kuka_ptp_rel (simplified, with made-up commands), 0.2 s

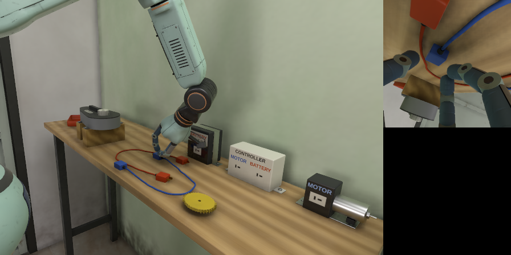R joints 19 45 102 -128 -53 -59, 464 -11 44, 3 63 -78, -100 5 0, 26, tips 0 -45 147, 7 4 147, -7 4 147. Torso joints 286. Base. Camera -72 -582 335, 74 62 -26, 65 -76 5

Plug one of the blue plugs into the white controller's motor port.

PTP_REL {A1 -0.99, A2 0.11, A3 0.53, A4 0.96, A5 0.83, A6 -0.22}
GRIP(24.9)
